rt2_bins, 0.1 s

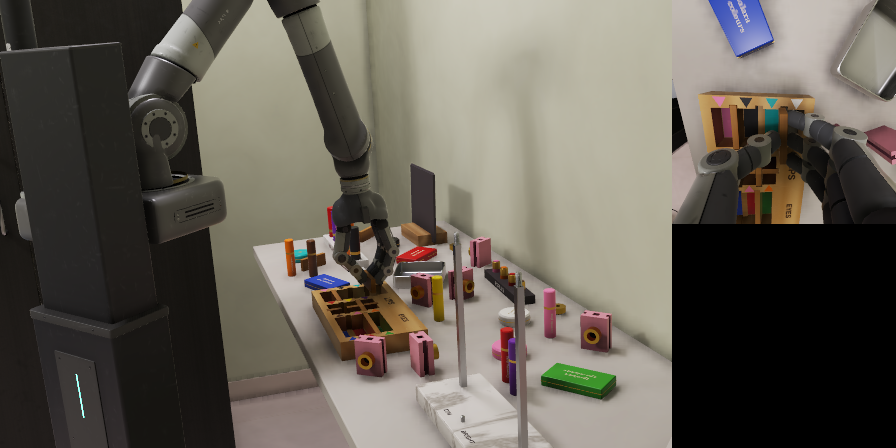R 413 -212 77, 6 -5 -100, 74 -67 7, 4, tips 0 -15 175, 30 11 178, 0 12 178, -30 14 178. Base. Camera -909 -1161 593, 77 59 -24, 59 -80 -8

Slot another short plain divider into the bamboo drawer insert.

0 128 128 128 122 133 125 255 128 128 128 128 128 128 128 128 128 128 128 128 128 128 128
